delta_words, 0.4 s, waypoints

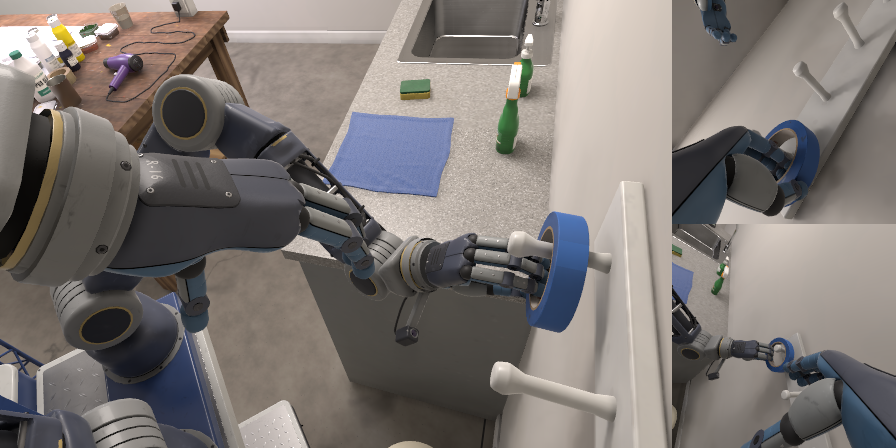R -79 221 149, 0 100 0, 90 0 44, 81, tips 13 -10 103, 18 89 104, 3 90 105, -11 90 102. L 128 417 238, 92 2 -39, 8 97 24, 9, tips 13 -25 104, 17 -48 105, 3 -46 105, -11 -50 102. Camera 894, -14 76 64, 98 18 0

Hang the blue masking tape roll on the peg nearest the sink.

R right 0 tipaway 0 L right 0 tipaway 0 close 1t500502500i500498500m500498500r500498500
